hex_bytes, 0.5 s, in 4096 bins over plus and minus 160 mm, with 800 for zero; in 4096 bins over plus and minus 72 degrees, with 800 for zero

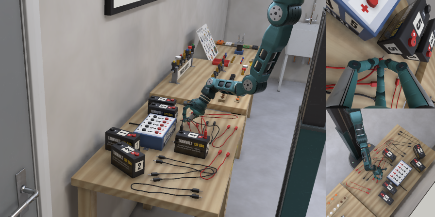R 175 834 1842, -49 79 37, 19 -32 93, 5, tips 0 -14 152, 3 1 148, -13 8 152. Base. Camera 888, 3 39 92, 100 -6 0

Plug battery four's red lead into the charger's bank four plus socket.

A919334FF71F92A54EFFF80082E7E57DD7F17E38387D77D6800800800
